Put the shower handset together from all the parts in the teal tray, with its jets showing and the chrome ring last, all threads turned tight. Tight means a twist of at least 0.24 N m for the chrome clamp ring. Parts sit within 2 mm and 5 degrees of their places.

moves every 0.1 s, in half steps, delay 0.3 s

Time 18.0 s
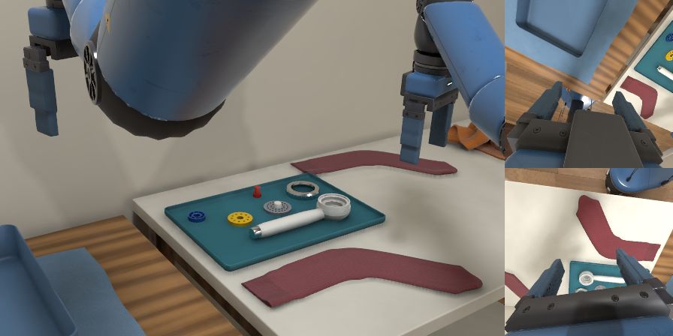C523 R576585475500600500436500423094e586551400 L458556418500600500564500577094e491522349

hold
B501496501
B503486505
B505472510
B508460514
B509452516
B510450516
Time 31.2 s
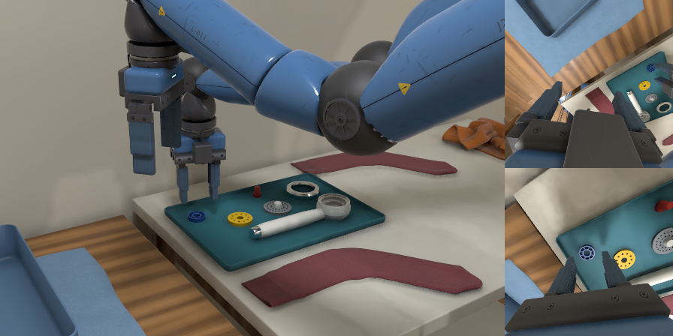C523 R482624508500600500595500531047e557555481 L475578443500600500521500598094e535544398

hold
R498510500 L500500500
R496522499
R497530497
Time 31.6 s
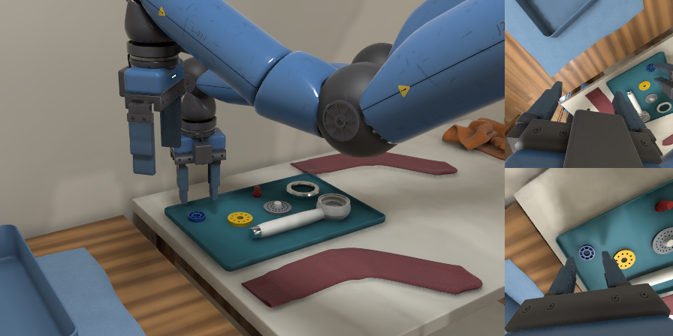C523 R482624508500600500595500531047e557555481 L475577443500600500521500598094e535544398

R499530498
R498528500
R500522500
R500514500
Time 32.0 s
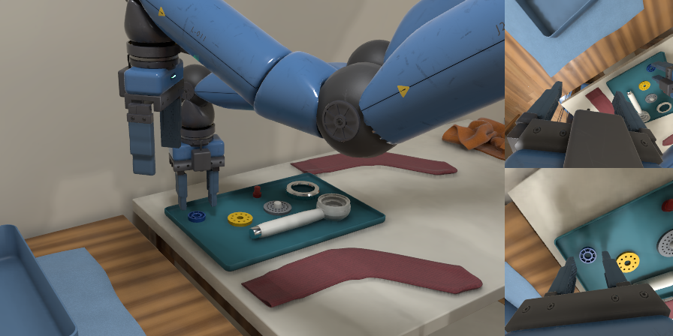C523 R482628508500600500595500531047e555554481 L475577443500600500521500598094e535544398

R500506500
hold
R500498500500500500460
R500498500500500500460
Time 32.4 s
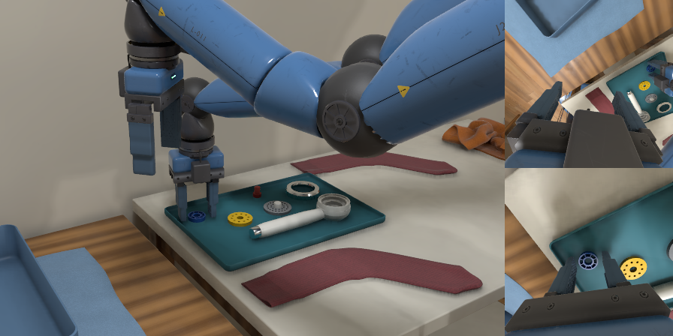C523 R482633508500600500595500531047e554552482 L475577443500600500521500598094e535544398

R500500500500500500460
R500500498500500500460
R500500500500500500490
R500500500500500500490
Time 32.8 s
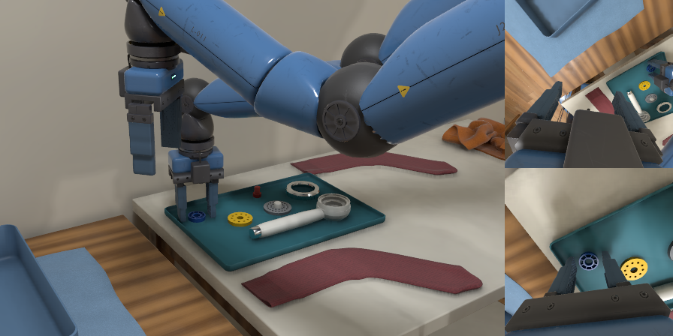C523 R481633508500600500595500531043e553551482 L475577443500600500521500598094e535544398

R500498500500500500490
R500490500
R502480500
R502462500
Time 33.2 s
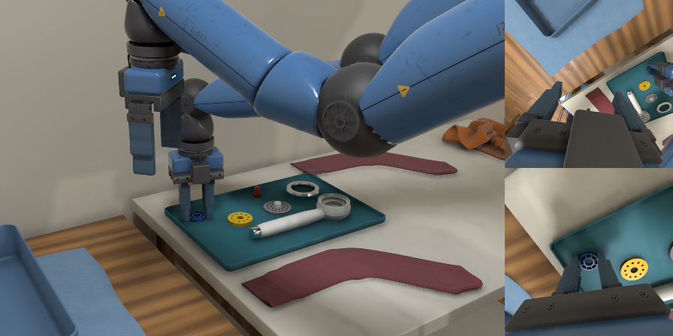C523 R481633508500600500595500531033e553551482 L475577443500600500521500598094e535544398

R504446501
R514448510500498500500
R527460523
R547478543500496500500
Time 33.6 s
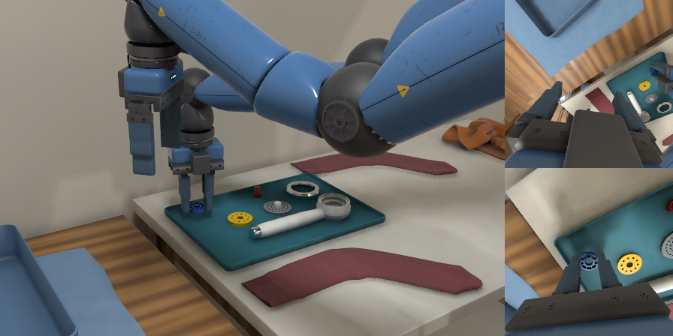C523 R482627508500600500595500531033e555553481 L474578443500600500521500598094e535544398

R565490562500496500500
R575498570500496500500
R576500568500496500500
R569500562500496498500
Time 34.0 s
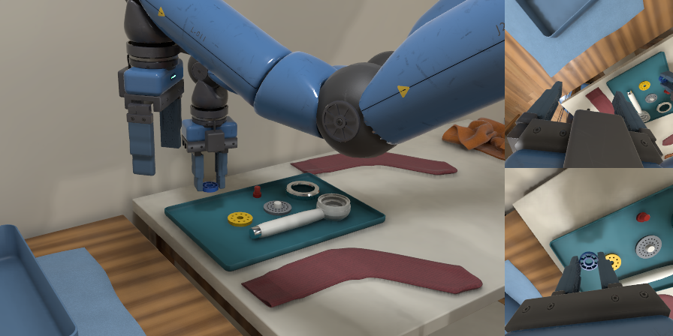C523 R489619515500600500594500533033e561558482 L474578443500600500521500598094e535544398

R559500554500496498500
R546504540
R531508526500498500500
R516506512
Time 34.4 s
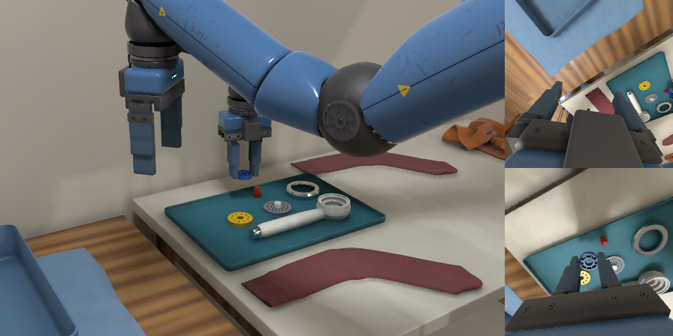C523 R505619529500600500593500536033e572564486 L475577444500600500521500598094e535544398

hold
hold
hold
hold
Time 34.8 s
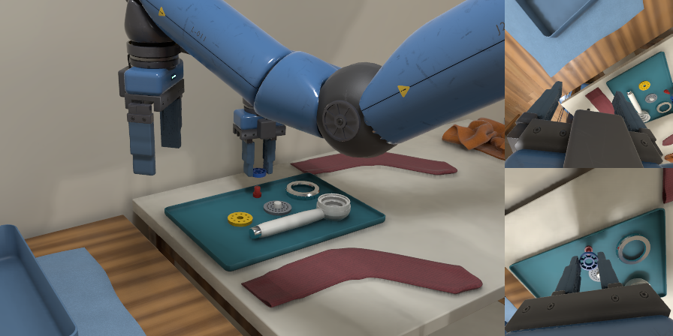C523 R511621534500600500593500537033e576566488 L475577443500600500521500598094e535544398

hold
hold
R498500500
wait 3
R502512500
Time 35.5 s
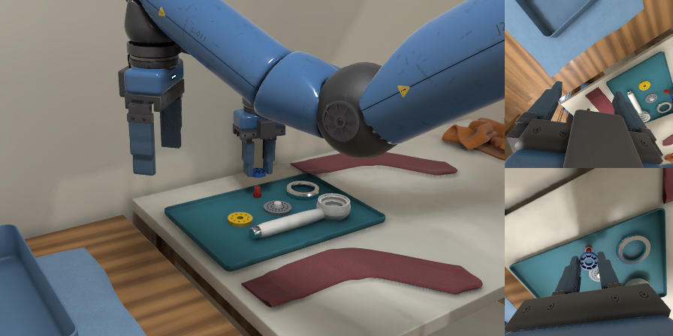C523 R511621534500600500593500537033e576565488 L475577443500600500521500598094e535544398

R501524502
R501530502
R500528500
R502522499
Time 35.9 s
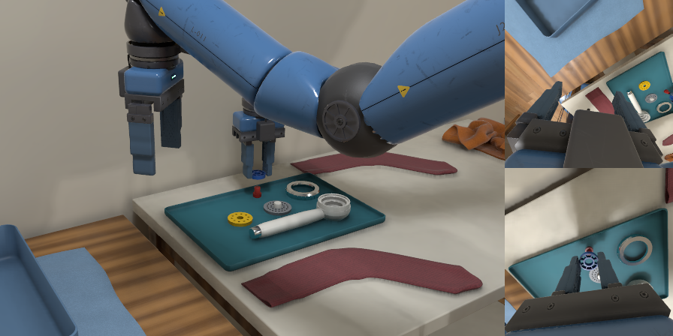C523 R511623534500600500593500537033e576565488 L475577443500600500521500598094e535544398

R500516500
R500514500
R500512500
R502510499
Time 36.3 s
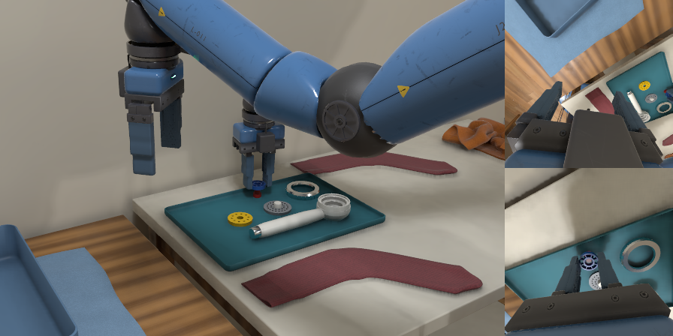C523 R511628534500600500593500537033e576565488 L475578443500600500521500598094e535544398

R500508500500500500510
R500504500500500500508
hold
hold
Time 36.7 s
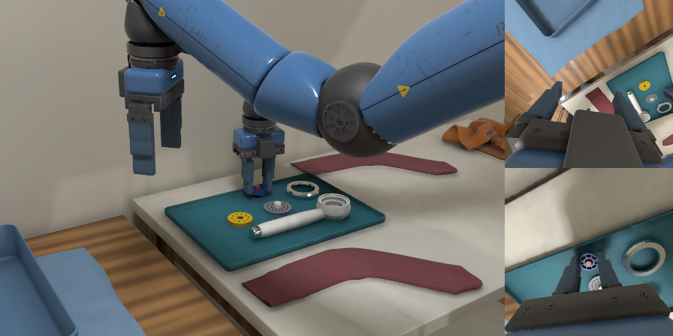C523 R511631534500600500593500537033e576565488 L475577443500600500521500598094e535544398

R500498500
R500492500
R500486498
R500490498
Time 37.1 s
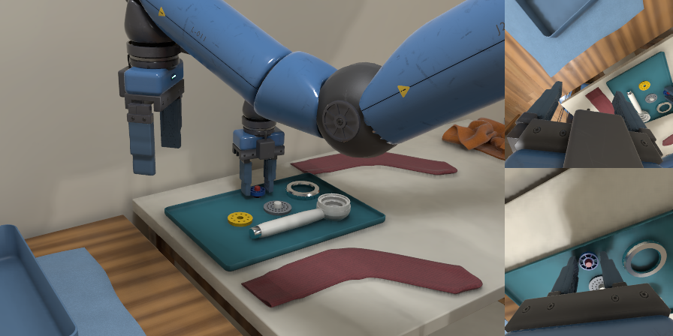C523 R511631534500600500593500537041e575565488 L475577443500600500521500598094e535544398

hold
hold
R500498500500500500460
hold
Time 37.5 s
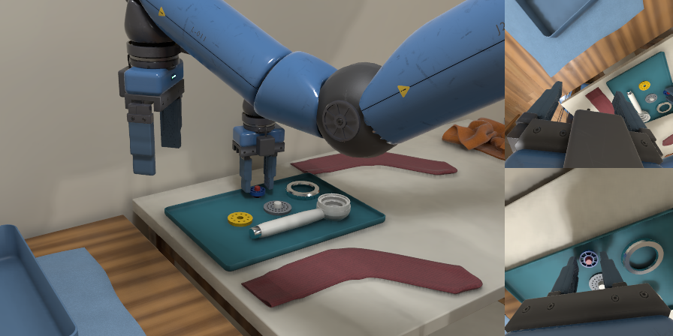C523 R511629534500600500593500537041e576565488 L475577443500600500521500598094e535544398

hold
R502500500
hold
hold
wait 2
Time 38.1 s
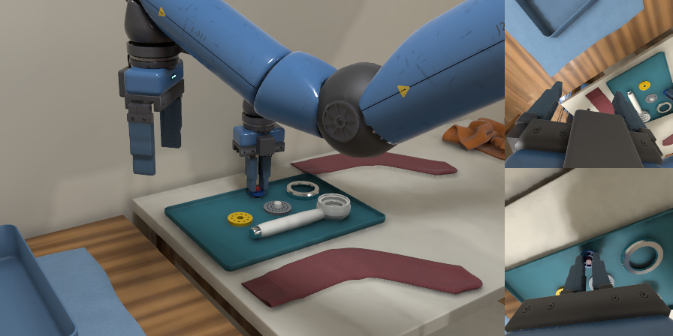C523 R511629534500600500593500537012e576565488 L475577443500600500521500598094e535544398

R500498500
R500490500
R500480500
R500464500
R502452499
R510452492
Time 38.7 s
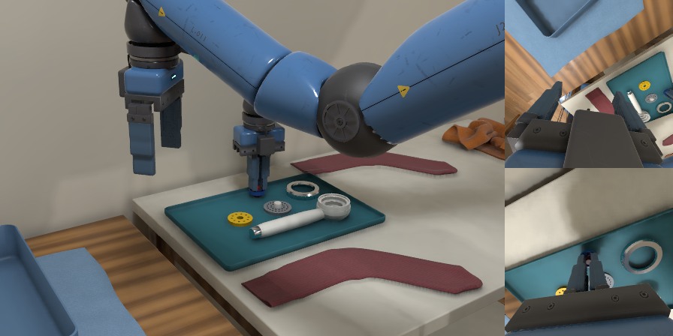C523 R511629534500600500593500537010e576565488 L475578443500600500521500598094e535544398

R524462485
R545476476
R566488465
R579494458
